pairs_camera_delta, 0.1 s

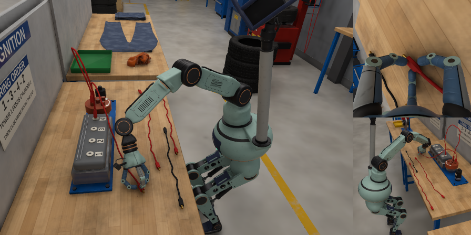R -144 280 1077, 26 97 0, -43 12 89, 25, tips 0 -20 133, 18 10 133, -18 11 133. Base. Camera 834, 6 -84 -54

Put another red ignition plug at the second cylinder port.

position x=+1 y=+5 z=+3 grip=-8 thumb thumb_x=+0 thumb_y=+1 thumb_z=+0 index index_x=-5 index_y=-2 index_z=+0 middle middle_x=+5 middle_y=-3 middle_z=+0 | base forward=+0 left=+0 turn_left=+0.0
